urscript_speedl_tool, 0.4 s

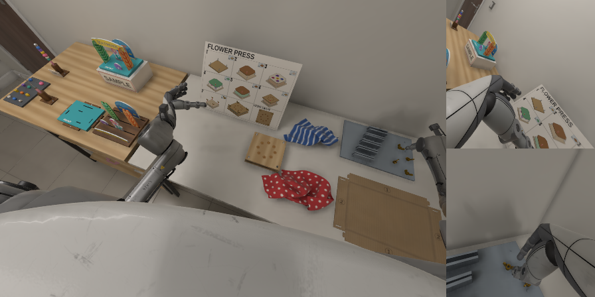R 809 676 373, -12 96 27, 92 1 39, 6, tips 16 34 134, 17 66 135, 7 47 81, -11 44 72. L -110 487 483, 76 23 61, 64 -10 -76, 104, tips 9 10 133, 25 -112 135, 6 -113 135, -11 -113 131. Base. Camera 736, 0 88 47, 100 0 0

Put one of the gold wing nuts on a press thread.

speedl(in_tool([-0.004, 0.008, 0.000, -0.01, -0.07, 0.02]), a=5) # right
rq_move(239) # right
set_thumb([0.000, 0.000, 0.000]) # right
set_index([0.000, 0.000, 0.000]) # right
set_middle([0.000, 0.000, 0.000]) # right
set_ring([0.000, 0.000, 0.000]) # right
speedl(in_tool([0.000, 0.000, -0.001, 0.00, 0.00, 0.00]), a=5) # left
rq_move(0) # left
set_thumb([0.000, 0.000, 0.000]) # left
set_index([0.000, 0.000, 0.000]) # left
set_middle([0.000, 0.000, 0.000]) # left
set_ring([0.000, 0.000, 0.000]) # left
set_base([0.000, 0.000, 0.000])
